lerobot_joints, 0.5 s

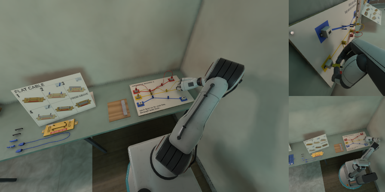R joints 55 47 88 -99 -77 2, 589 -404 850, 74 -15 -65, 4 98 -18, 1, tips 22 51 155, 25 82 157, 9 64 88, -14 62 78, -32 60 71. Torso joints 518. Base. Camera 13 133 1580, 59 -18 -78, -29 -96 0
{"j1.pos": 54.9, "j2.pos": 46.9, "j3.pos": 88.0, "j4.pos": -99.3, "j5.pos": -76.7, "j6.pos": 1.6, "grip.pos": 1, "thumb_x.pos": 22.3, "thumb_y.pos": 50.8, "thumb_z.pos": 154.7, "index_x.pos": 25.5, "index_y.pos": 82.2, "index_z.pos": 156.9, "middle_x.pos": 9.1, "middle_y.pos": 64.1, "middle_z.pos": 88.4, "ring_x.pos": -14.5, "ring_y.pos": 62.1, "ring_z.pos": 78.4, "little_x.pos": -31.8, "little_y.pos": 60.3, "little_z.pos": 71.2, "t1.pos": 518.1, "forward.pos": 0.0, "left.pos": 0.0, "turn_left.pos": 0.0}

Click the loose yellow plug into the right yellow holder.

{"j1.pos": 54.9, "j2.pos": 48.0, "j3.pos": 86.8, "j4.pos": -99.7, "j5.pos": -77.8, "j6.pos": 1.6, "grip.pos": 0, "thumb_x.pos": 25.4, "thumb_y.pos": 62.8, "thumb_z.pos": 148.8, "index_x.pos": 27.6, "index_y.pos": 70.8, "index_z.pos": 150.6, "middle_x.pos": 9.1, "middle_y.pos": 64.1, "middle_z.pos": 88.5, "ring_x.pos": -14.7, "ring_y.pos": 62.2, "ring_z.pos": 78.2, "little_x.pos": -31.1, "little_y.pos": 60.3, "little_z.pos": 71.3, "t1.pos": 518.1, "forward.pos": 0.0, "left.pos": -0.1, "turn_left.pos": 0.0}
